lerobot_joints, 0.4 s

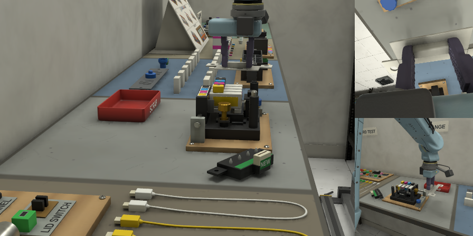R joints 15 6 -2 119 -17 65 -119, 412 -112 963, 0 0 -100, 99 -11 0, 39. Torso joints 398. Base. Camera 406 961 1141, 13 -95 -27, -99 -14 -1
{"j1.pos": 15.5, "j2.pos": 6.2, "j3.pos": -2.3, "j4.pos": 118.6, "j5.pos": -17.3, "j6.pos": 64.9, "j7.pos": -119.1, "grip.pos": 54, "t1.pos": 398.3, "forward.pos": 0.0, "left.pos": 0.0, "turn_left.pos": 0.0}

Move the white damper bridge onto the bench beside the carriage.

{"j1.pos": 17.2, "j2.pos": 13.4, "j3.pos": -2.3, "j4.pos": 126.2, "j5.pos": -11.4, "j6.pos": 46.8, "j7.pos": -122.0, "grip.pos": 40, "t1.pos": 398.4, "forward.pos": 0.0, "left.pos": -0.1, "turn_left.pos": 0.0}
